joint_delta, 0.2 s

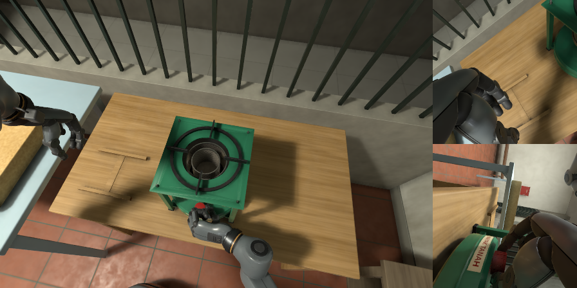R joints 27 75 -60 109 -5 28 -4, 533 -119 806, 75 47 -46, -45 88 17, 15, tips 16 24 123, 25 67 125, 6 44 73, -13 40 65. L joints 77 76 -51 110 96 -96 60, 540 209 1029, -42 -10 -90, -90 -8 42, 29, tips 17 -24 124, 26 -69 125, 6 -69 125, -13 -40 66. Torso joints 536. Base. Camera 386 -204 1520, 47 12 -87, 27 -96 1

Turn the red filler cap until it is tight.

R355452623603528282447485t502520494i498480493m500500497r500500497 L500500500500500500500501t500500501i500500500m500500500r500500500 B500500500
